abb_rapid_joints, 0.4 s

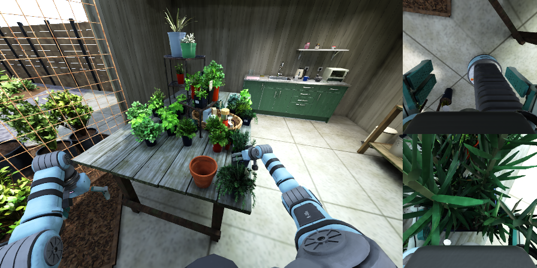R joints 25 45 64 42 -54 -3, 525 -550 117, 65 -18 -74, -27 -96 0, 89. L joints 64 0 44 0 -108 0, 552 212 172, 0 0 -100, 0 -100 0, 120. Torso joints 493. Camera 98 -42 693, 73 -39 -55, -47 -88 0
T_ROB_R: MoveAbsJ [25.0,44.8,64.3,42.1,-53.8,-2.8], vmax, fine, tool0;
T_ROB_R: g_MoveTo 88.5;
T_ROB_L: MoveAbsJ [64.0,0.0,43.6,0.0,-107.6,0.0], vmax, fine, tool0;
T_ROB_L: g_MoveTo 120.0;
Set_torso [492.6];

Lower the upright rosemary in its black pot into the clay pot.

T_ROB_R: MoveAbsJ [25.7,48.8,74.9,42.2,-63.0,3.2], vmax, fine, tool0;
T_ROB_R: g_MoveTo 85.8;
T_ROB_L: MoveAbsJ [63.5,0.2,44.8,0.1,-108.2,-0.1], vmax, fine, tool0;
